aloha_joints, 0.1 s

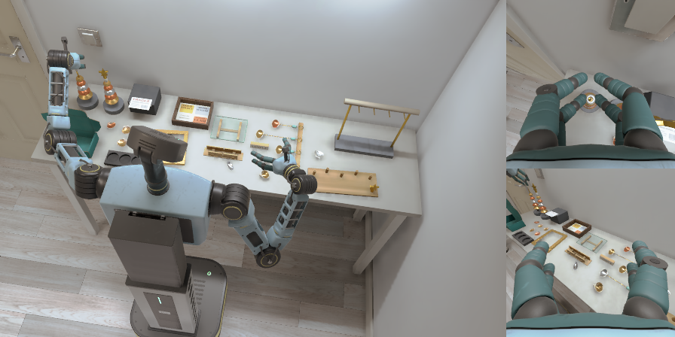R joints -16 22 68 144 -76 93 -116, 332 -330 273, 76 56 -34, 59 -81 0, 112, tips 19 -66 131, 19 66 131, -19 66 131, -19 -66 131. L joints 58 45 -13 70 37 -83 97, 655 515 242, 65 18 -74, 27 -96 0, 8, tips 19 12 131, 19 -12 131, -19 -12 131, -19 13 131. Torso joints 695. Base. Camera -598 -300 1608, 53 1 -85, 13 -99 6
[1.010, 0.789, -0.226, 1.221, 0.640, -1.443, 1.699, 0.07, 0.019, 0.012, 0.131, 0.019, -0.012, 0.131, -0.019, -0.012, 0.131, -0.019, 0.013, 0.131, -0.277, 0.389, 1.195, 2.508, -1.332, 1.616, -2.030, 1.00, 0.019, -0.066, 0.131, 0.019, 0.066, 0.131, -0.019, 0.066, 0.131, -0.019, -0.066, 0.131, 0.695, 0.000, 0.000, 0.000]

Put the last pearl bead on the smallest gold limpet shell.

[1.006, 0.788, -0.224, 1.207, 0.636, -1.424, 1.696, 0.07, 0.019, 0.012, 0.131, 0.019, -0.012, 0.132, -0.019, 0.000, 0.126, -0.019, -0.001, 0.125, -0.277, 0.389, 1.195, 2.507, -1.331, 1.617, -2.030, 1.00, 0.019, -0.066, 0.131, 0.019, 0.066, 0.131, -0.019, 0.066, 0.131, -0.019, -0.066, 0.131, 0.695, 0.000, 0.000, 0.000]
